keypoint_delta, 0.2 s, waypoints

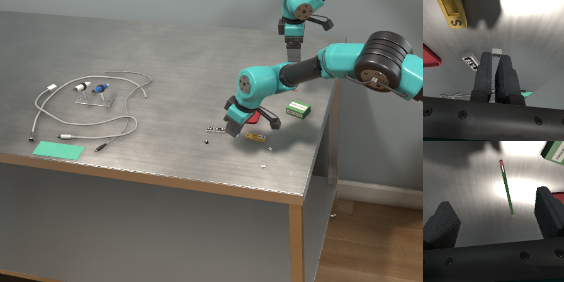R 140 1194 1805, 0 100 0, -16 0 -99, 94. L -62 1289 1561, -40 91 10, -52 -13 -85, 9. Camera 2192, -6 65 76, 100 10 0

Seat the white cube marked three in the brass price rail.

R500500500 L540506517498498488489498483
